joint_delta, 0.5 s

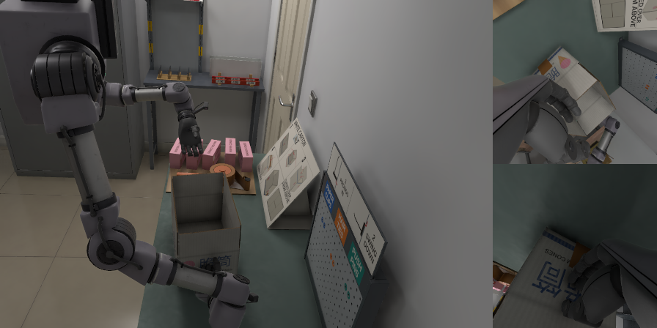R joints 5 20 62 84 -93 75, 347 -209 942, 5 97 22, -17 22 -96, 25, tips 15 27 124, 22 68 125, 5 66 125, -12 66 122, -32 67 109. L joints -13 34 115 97 -77 95, 348 169 1138, -3 -97 23, -15 23 96, 38, tips 14 -20 124, 23 -74 126, 5 -72 126, -13 -73 122, -34 -74 110. Torso joints 694. Base. Camera 181 -982 1803, 25 81 -53, 97 -24 8

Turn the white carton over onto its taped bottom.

R468434580446528554498t500502501i500497500m500500500r500500500l500500500 L472678583639638477499t501499501i500501500m500500500r500500500l500500500 B500500500
